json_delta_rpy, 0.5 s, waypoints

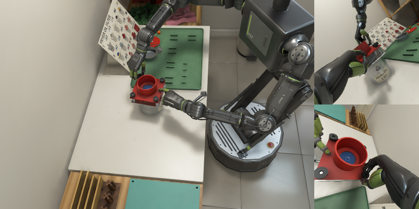R 623 -228 926, -1 0 -100, 90 44 -1, 24, tips 15 27 125, 24 66 125, 6 66 126, -10 40 66, -21 39 59. L 550 -51 875, 29 -51 -81, -40 71 -58, 0, tips 33 -78 95, 29 -110 121, 5 -40 64, -10 -38 58, -22 -37 55. Base. Camera 823 773 2087, -15 -55 -82, -92 38 -9

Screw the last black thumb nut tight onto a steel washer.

{"right": {"position": {"x": 0.9, "y": -1.0, "z": -0.1}, "rotation": {"roll": 0.0, "pitch": -0.3, "yaw": -4.1}, "grip": 0.05, "thumb": {"thumb_x": 1.3, "thumb_y": 20.1, "thumb_z": -6.1}, "index": {"index_x": -0.8, "index_y": -7.7, "index_z": -2.5}, "middle": {"middle_x": 0.0, "middle_y": -8.9, "middle_z": -3.8}, "ring": {"ring_x": 0.0, "ring_y": 0.0, "ring_z": -3.0}, "little": {"little_x": 0.0, "little_y": 0.0, "little_z": -3.0}}, "left": {"position": {"x": -0.3, "y": 1.2, "z": -4.7}, "rotation": {"roll": 0.9, "pitch": 0.3, "yaw": 0.0}, "thumb": {"thumb_x": 0.0, "thumb_y": 0.1, "thumb_z": 0.0}, "index": {"index_x": -1.0, "index_y": 8.6, "index_z": 2.7}, "middle": {"middle_x": 0.0, "middle_y": 0.0, "middle_z": -0.1}, "ring": {"ring_x": 0.0, "ring_y": -0.1, "ring_z": -0.1}, "little": {"little_x": 0.2, "little_y": -0.2, "little_z": 0.4}}, "base": {"forward": 0.1, "left": 0.1, "turn_left": 0.0}}
